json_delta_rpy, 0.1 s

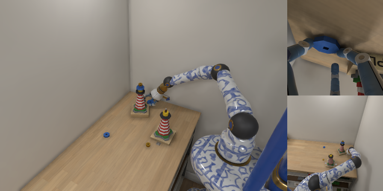R 698 -161 20, 53 12 -84, -15 99 5, 49, tips 0 -53 146, 8 7 147, -29 17 147. Base. Camera -1 739 843, 53 -64 -56, -76 -65 2

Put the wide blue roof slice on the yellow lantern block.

{"arm": {"position": {"x": -2.6, "y": 1.3, "z": 10.4}, "rotation": {"roll": 0.0, "pitch": 0.0, "yaw": -1.0}, "grip": 0.24, "thumb": {"thumb_x": 0.0, "thumb_y": -4.1, "thumb_z": 0.7}, "index": {"index_x": -0.7, "index_y": 1.5, "index_z": 0.4}}}
